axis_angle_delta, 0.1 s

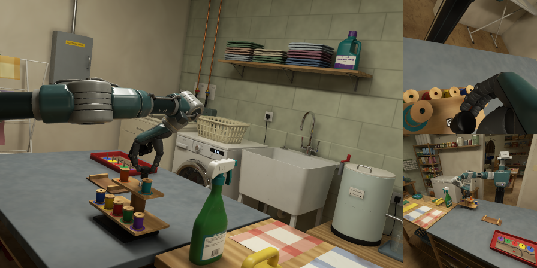R 567 -300 184, 0 -1 -100, -74 67 -1, 25, tips 15 25 125, 24 64 126, 6 65 125, -10 43 56, -22 42 51. Base. Camera -59 -1075 454, 73 67 -15, 68 -72 15

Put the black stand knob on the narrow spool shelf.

position: -0.6 0.3 0.0; rotation: 0.00 0.10 0.99 7.3; gripper: 1.1; thumb: 0.1 1.4 -0.4; index: -0.1 -0.7 -0.2; middle: 0.0 -0.6 -0.2; ring: 0.0 -0.1 0.0; little: 0.0 0.0 0.0
base: 0.0 0.0 0.0
